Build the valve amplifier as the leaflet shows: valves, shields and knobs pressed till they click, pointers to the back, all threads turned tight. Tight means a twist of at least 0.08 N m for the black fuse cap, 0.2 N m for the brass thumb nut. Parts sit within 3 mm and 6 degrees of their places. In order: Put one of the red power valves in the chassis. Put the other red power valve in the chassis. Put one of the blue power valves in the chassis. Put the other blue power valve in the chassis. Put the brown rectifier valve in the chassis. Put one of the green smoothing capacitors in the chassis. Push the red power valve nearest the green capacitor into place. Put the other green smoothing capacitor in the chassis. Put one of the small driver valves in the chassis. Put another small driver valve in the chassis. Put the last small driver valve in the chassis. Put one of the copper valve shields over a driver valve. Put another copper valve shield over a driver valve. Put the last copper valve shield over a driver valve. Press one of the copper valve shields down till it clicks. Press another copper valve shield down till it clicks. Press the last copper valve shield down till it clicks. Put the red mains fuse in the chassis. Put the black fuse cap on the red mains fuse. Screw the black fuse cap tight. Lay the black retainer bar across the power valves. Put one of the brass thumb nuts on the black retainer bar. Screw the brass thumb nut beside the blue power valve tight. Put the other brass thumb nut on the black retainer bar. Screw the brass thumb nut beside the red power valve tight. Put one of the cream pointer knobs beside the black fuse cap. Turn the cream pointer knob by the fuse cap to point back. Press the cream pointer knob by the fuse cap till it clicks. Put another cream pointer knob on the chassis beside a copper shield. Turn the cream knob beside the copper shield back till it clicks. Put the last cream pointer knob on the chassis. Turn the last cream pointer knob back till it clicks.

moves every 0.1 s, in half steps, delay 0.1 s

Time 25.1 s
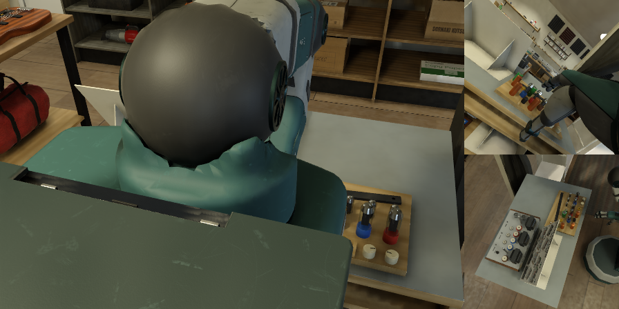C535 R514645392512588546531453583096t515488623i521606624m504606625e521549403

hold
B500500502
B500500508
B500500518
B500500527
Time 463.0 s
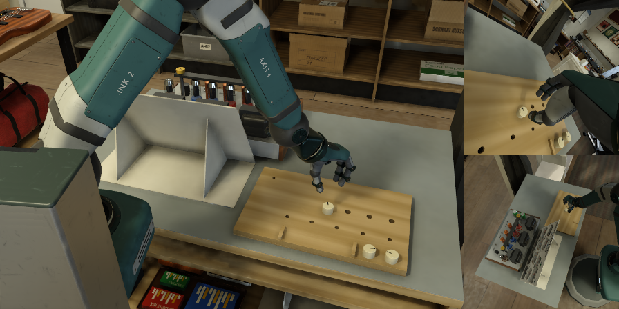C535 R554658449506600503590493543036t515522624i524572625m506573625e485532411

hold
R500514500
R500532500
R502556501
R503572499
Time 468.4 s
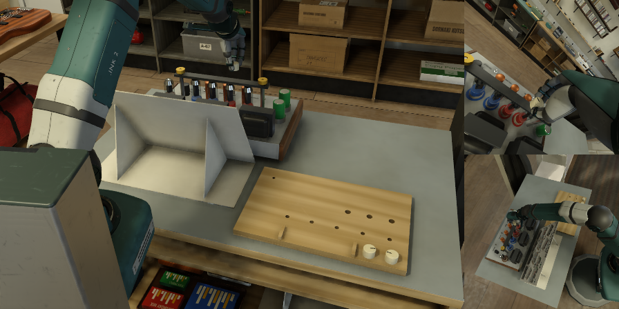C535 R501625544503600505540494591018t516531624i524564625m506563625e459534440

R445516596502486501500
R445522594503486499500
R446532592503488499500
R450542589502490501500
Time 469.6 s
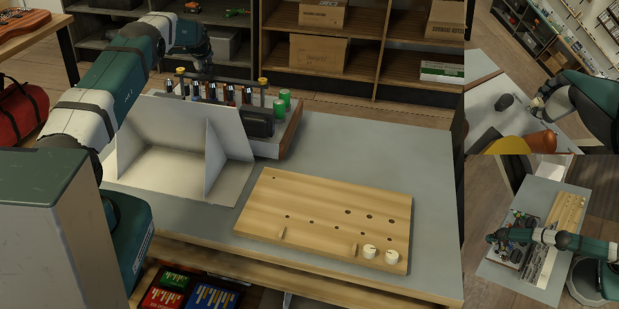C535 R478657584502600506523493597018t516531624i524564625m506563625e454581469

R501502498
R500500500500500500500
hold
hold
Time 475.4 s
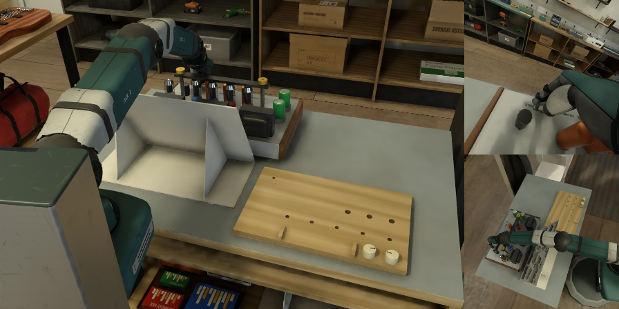C535 R472662585474594520559499581000t515542624i523550626m507553626e453582469

R502504481t501503499m499495498
R496502485
R497490492
R501474498
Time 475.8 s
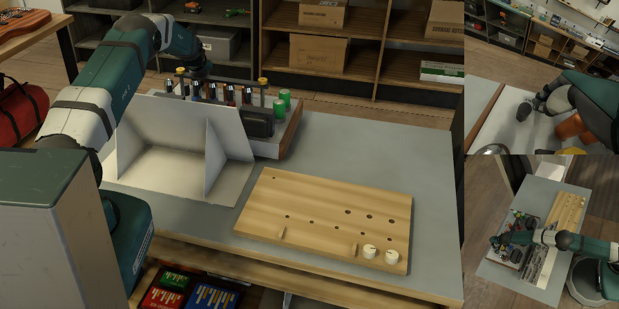C535 R471661582474594520559500581000t515541624i523550626m506550625e453577468

R515458496500502500500
R526454492500504500500
R530458492500504500500
R527470495500504500500
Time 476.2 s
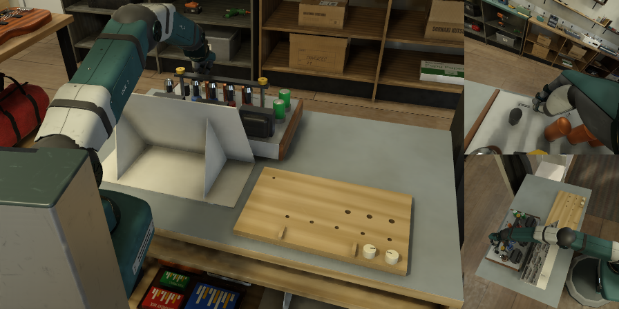C535 R475653581474594520561500580000t515541624i523550626m506550625e454571466

R517482497
R507490499
hold
R502500501
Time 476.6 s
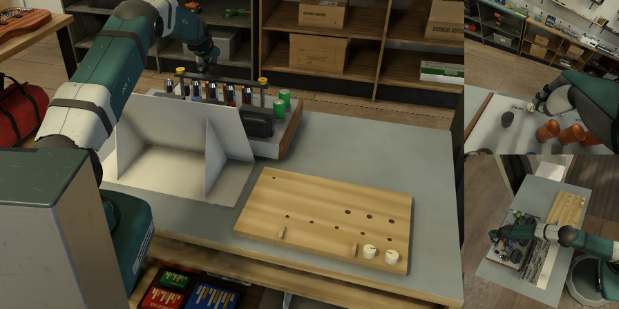C535 R478649580474594521562500579000t515541624i523550626m506550625e455569465

hold
hold
R489512508
R478526519500496500500
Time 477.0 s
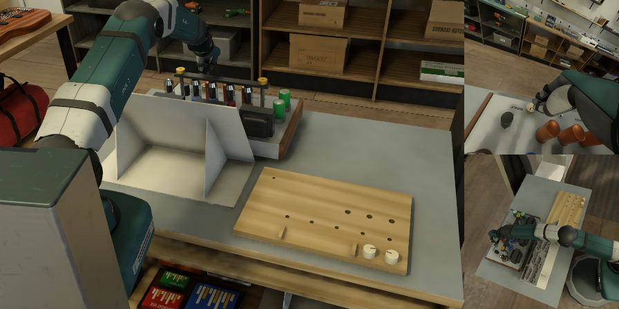C535 R478650581474594521562499579000t515541624i523550626m506550625e455569465

R469542528498494499500
R469546530500494500500
R477544520
R489538508
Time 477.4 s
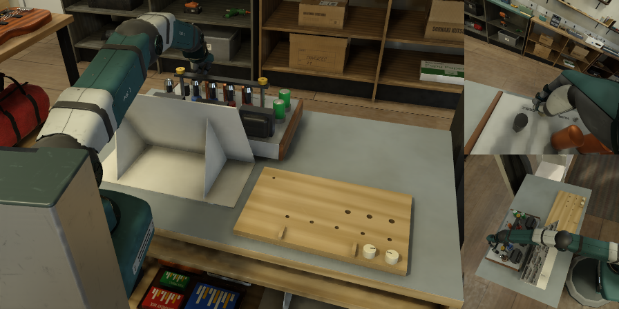C535 R472658586474595519559500581000t515541624i523550626m506550625e453579469

R496522503
R499508502500500500500
R500500500
hold
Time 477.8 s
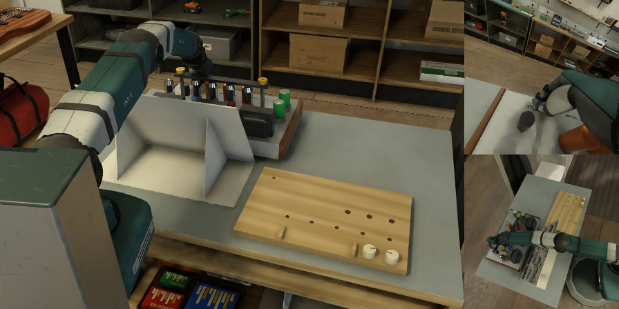C535 R471662587474595519558500581000t515541624i523550626m506550625e453585470

hold
R506498496
R511498494500502500500
R511500494
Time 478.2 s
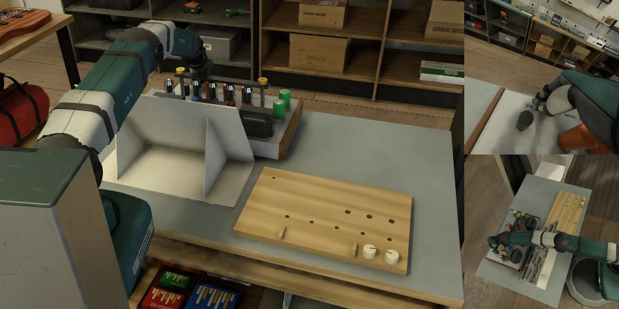C535 R472662586474595519559500581000t515541624i523550626m506550625e453584470

R505502494
hold
R505502494
R506502492
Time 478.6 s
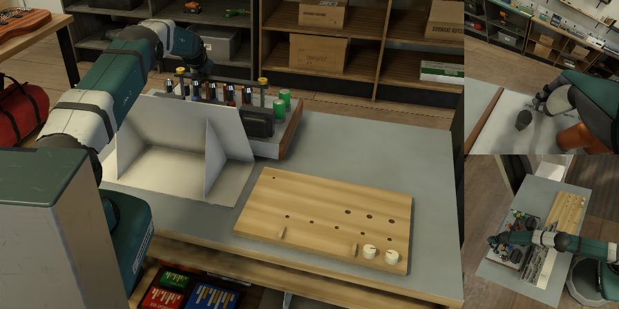C535 R472662586474595519559500581000t515541624i523550626m507552626e453583469

R504502491
R497502492
R492500494
R495488496500500500500
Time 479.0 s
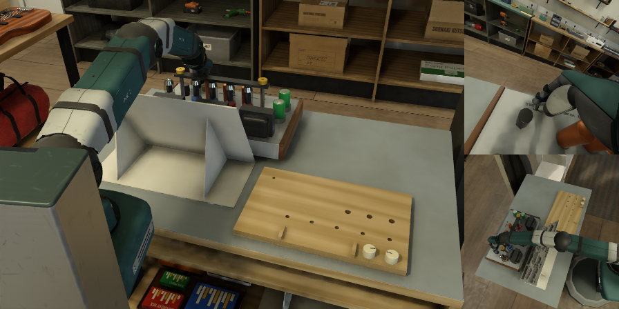C535 R471662585474594520559500581000t515541624i523550626m507552626e453581469

R502474496
R513458495
R528452493500504500500
R532460493
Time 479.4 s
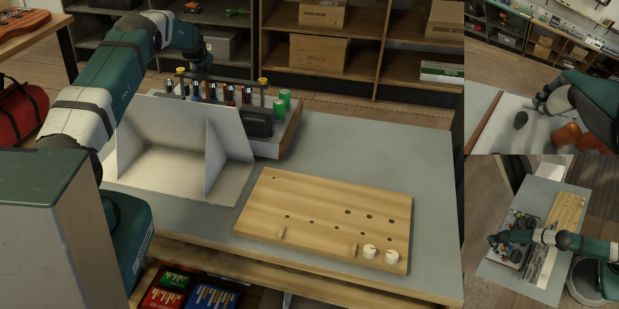C535 R473655584474595520559499581000t515541624i523550626m506550626e453577468

R528470493499504502500
R517480497
R508492497
R503498499500500500500
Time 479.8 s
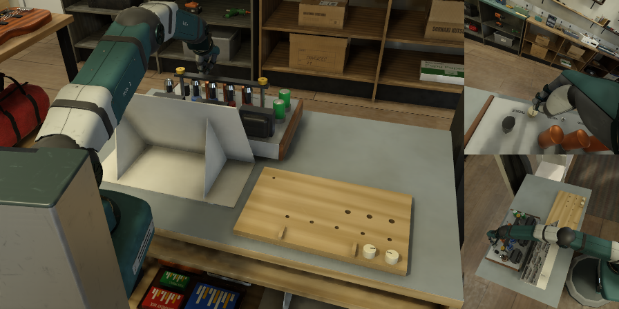C535 R477650583474594520561500579000t515541624i523550626m506550626e455573467

hold
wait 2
R502500501
R500502500
R489514504500498500500
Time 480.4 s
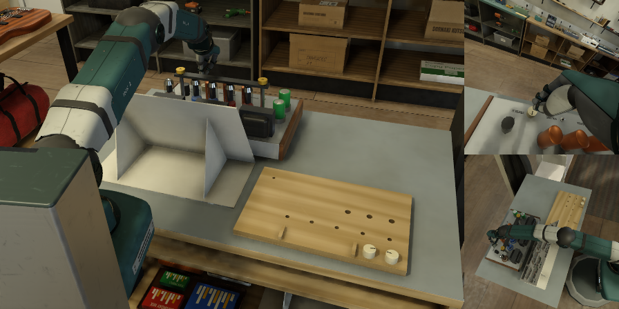C535 R478650583474595520561500579000t515541624i523550626m506550626e455573467

R478526510500496500500
R469540514500496500500
R467546513500496500500
R478544510500496500500
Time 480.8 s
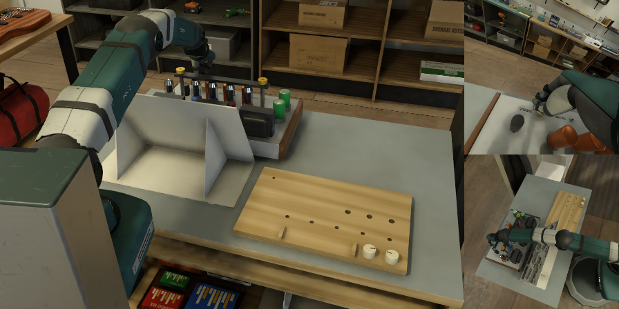C535 R473656585474595519559500581000t515541624i523550626m506550626e454577468

R489536504
R497520501
R500506500
hold
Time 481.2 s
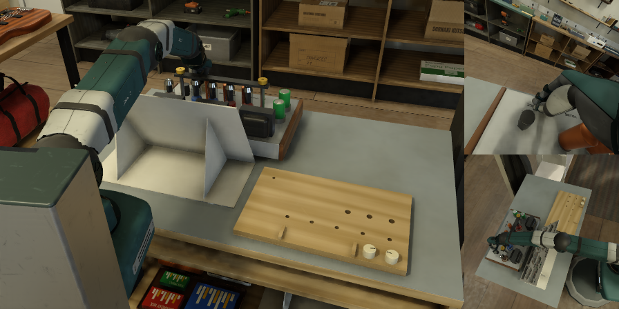C535 R471662586474595519558500581000t515541624i523550626m506550626e453583470

hold
R508500497500502500500
R513500495
R511500496
hold
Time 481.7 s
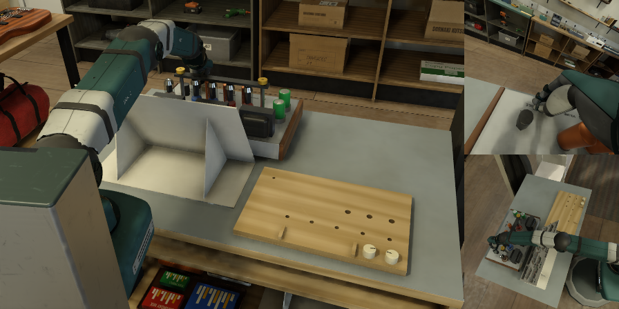C535 R471662586474595519559500581000t515541624i523550626m506551626e453583469

R499500497
R492498498
R494488499500500500500
R500476500
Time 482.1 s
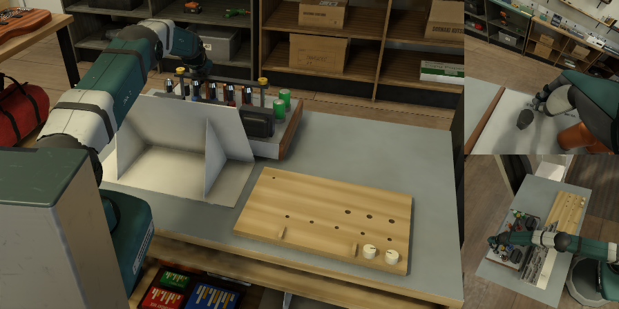C535 R471662586474595519559500581000t515541624i523550626m506551626e453583469

R515466500500502500500
R529466500500504500500
R533474500500504500500
R530482501500504500500
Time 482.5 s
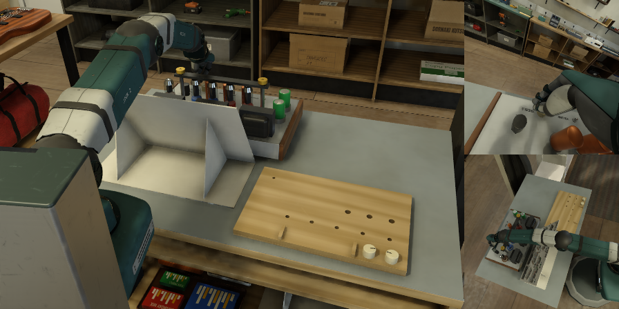C535 R474656586474595520560500580000t515541624i523550626m506550626e454580469

R520490500
R509496500
hold
hold
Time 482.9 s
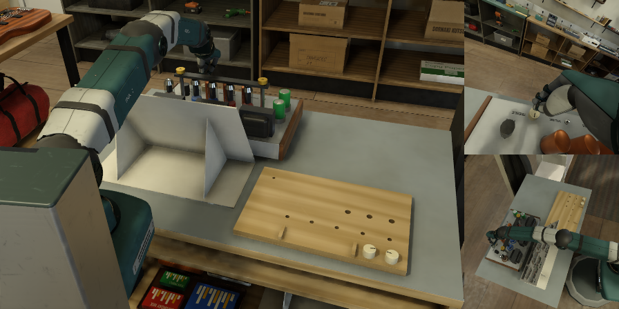C535 R478654586474595520561500579000t515541624i523550626m506550626e456580468

hold
hold
R500492500500496496500
R500484500498488490500
R499484497494480484500
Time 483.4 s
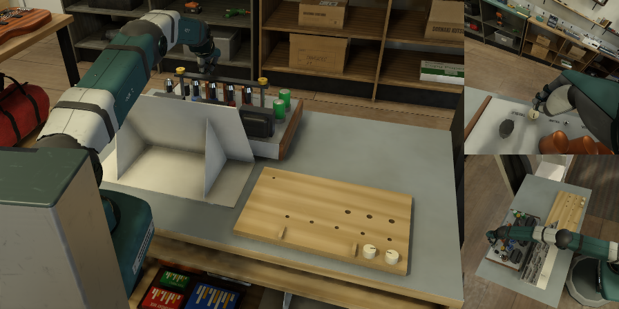C535 R478653586476595519559499581000t515541624i523550626m506550626e456580468

R497490496494474480500
R496496498493472477500
R496500498494470475500
R497508496494470475500
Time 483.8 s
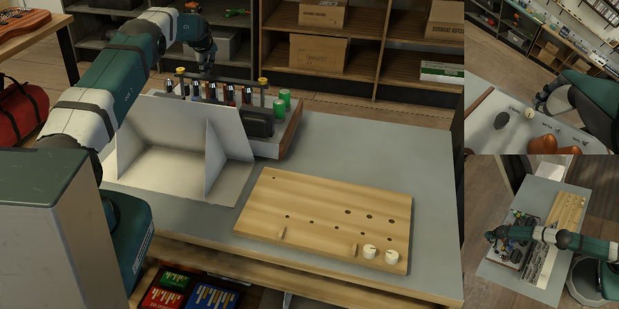C535 R478651585488599511542495590000t515541624i523550626m506550626e455579468

R497516496495472478500
R496528498497480483500
R498536499498488490500
R498528499498494495500
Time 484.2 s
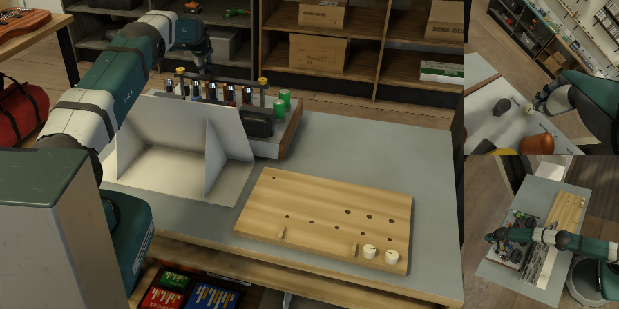C535 R478655584501600507525493597000t515541624i523550626m506550626e454581469

R500512500
hold
hold
hold
R500508500
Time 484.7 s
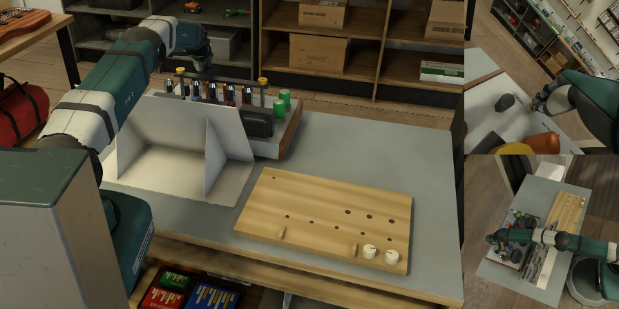C535 R478658584502600507523493597000t515541624i523550626m506550626e454584469

R500514500
R500520500
R501524498t501506498i499497498m500497498
R500532500t501512496i499494498m500494497
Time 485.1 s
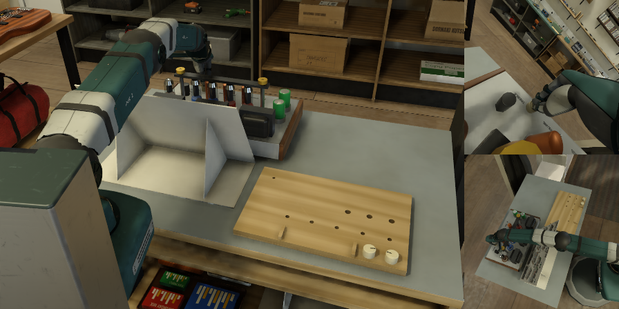C535 R478659584502600507523493597000t515541624i523550626m506550625e454585469

R500536500t502516494i498493497m499493496
R502538501
hold
hold
